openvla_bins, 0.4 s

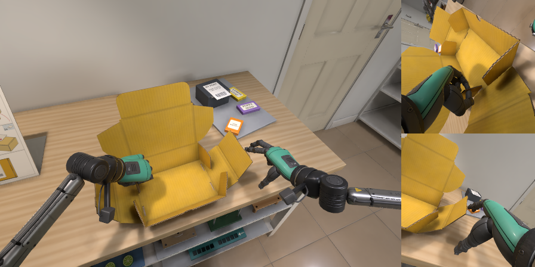R 168 101 634, -40 35 85, -23 -93 27, 96, tips 15 -12 123, 24 105 125, 6 106 125, -9 40 66, -21 39 59. L -193 146 632, -31 42 86, -90 17 -41, 0, tips 18 -36 106, 20 -50 107, 7 -45 62, -10 -43 56, -22 -42 51. Base. Camera 614, 3 -70 -72

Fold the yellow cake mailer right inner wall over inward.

92 141 112 148 128 133 255 128 128 128 128 128 128 128 128 128 128 128 128 128 128 128 128 129 128 128 128 128 0 127 128 127 128 128 128 128 128 128 128 128 128 128 128 128 128 128 128
